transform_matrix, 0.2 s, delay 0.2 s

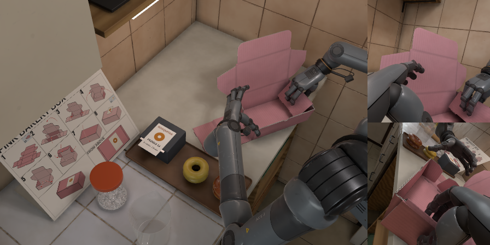R 517 -224 949, 9 9 -99, 12 99 10, 34, tips 17 25 123, 26 76 124, 6 77 124, -13 40 62. L 513 3 1016, -4 -86 -50, -90 25 -36, 96, tips 17 36 107, 32 -128 108, 6 -129 109, -20 -129 106. Base. Camera -93 639 1995, 54 -32 -78, -51 -86 1
right matrix: -0.989 0.116 0.092 0.517 0.124 0.988 0.090 -0.224 -0.080 0.100 -0.992 0.949; gripper: 0.034; thumb: 0.017 0.025 0.123; index: 0.026 0.076 0.124; middle: 0.006 0.077 0.124; ring: -0.013 0.040 0.062
left matrix: -0.439 -0.898 -0.041 0.513 -0.438 0.253 -0.863 0.003 0.785 -0.361 -0.504 1.016; gripper: 0.096; thumb: 0.017 0.036 0.107; index: 0.032 -0.128 0.108; middle: 0.006 -0.129 0.109; ring: -0.020 -0.129 0.106
base: 0.000 0.000 0.000

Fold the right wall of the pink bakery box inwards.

right matrix: -0.989 0.121 0.080 0.517 0.128 0.989 0.078 -0.227 -0.070 0.088 -0.994 0.938; gripper: 0.019; thumb: 0.017 0.029 0.122; index: 0.026 0.073 0.124; middle: 0.006 0.073 0.123; ring: -0.013 0.040 0.063
left matrix: -0.440 -0.897 -0.046 0.515 -0.436 0.258 -0.862 -0.019 0.785 -0.359 -0.504 0.998; thumb: 0.017 0.030 0.113; index: 0.031 -0.123 0.112; middle: 0.006 -0.125 0.113; ring: -0.019 -0.123 0.110
